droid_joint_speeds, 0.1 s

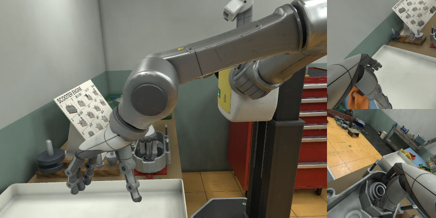R joints 71 13 -67 105 79 -64 -11, 438 221 830, 0 0 -100, -35 94 0, 29, tips 13 19 134, 16 80 135, 7 48 68, -11 47 60. L joints 42 119 -54 112 124 -37 -19, 486 588 969, 0 0 -100, -94 33 0, 104, tips 9 10 133, 25 -112 135, 6 -113 135, -11 -113 131. Torso joints 615. Base. Camera 367 969 1243, 2 -96 -30, -100 -1 -4

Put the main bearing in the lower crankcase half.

[0.00, 0.00, 0.00, 0.00, 0.00, 0.00, 0.00, 0.87, 0.000, -0.126, 0.040, -0.021, 0.124, 0.050, 0.000, 0.000, 0.000, 0.000, 0.000, 0.000, 0.00, 0.00, 0.00, 0.00, 0.00, 0.00, 0.00, 0.00, 0.000, 0.000, 0.000, 0.000, 0.000, 0.000, 0.000, 0.000, 0.000, 0.000, 0.000, 0.000, 0.000, 0.000, 0.000, 0.00]
